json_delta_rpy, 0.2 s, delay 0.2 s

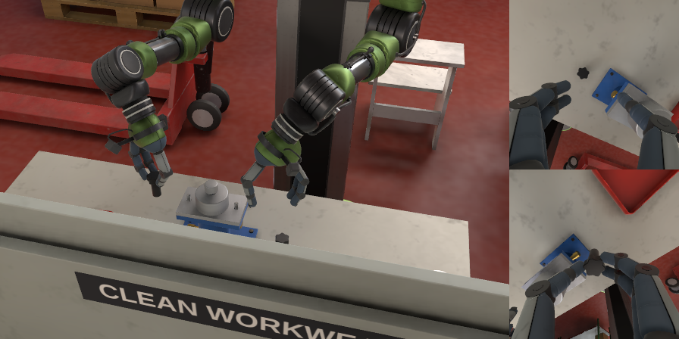R 561 -290 1024, 0 0 -100, -61 -79 0, 21, tips 0 -21 144, 12 17 146, -12 18 146. L 572 -38 1010, 17 -4 -98, 41 -91 11, 67, tips 0 43 146, 12 -42 147, -12 -41 147. Base. Camera 1410 73 1835, -74 -13 -66, -17 99 -1

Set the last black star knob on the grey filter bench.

{"right": {"position": {"x": -0.4, "y": -5.8, "z": -21.7}, "rotation": {"roll": 0.2, "pitch": -0.1, "yaw": -2.4}, "grip": 0.04}, "left": {"position": {"x": -3.8, "y": -9.1, "z": 4.3}, "rotation": {"roll": 0.0, "pitch": -4.3, "yaw": -7.2}, "grip": 0.70}}
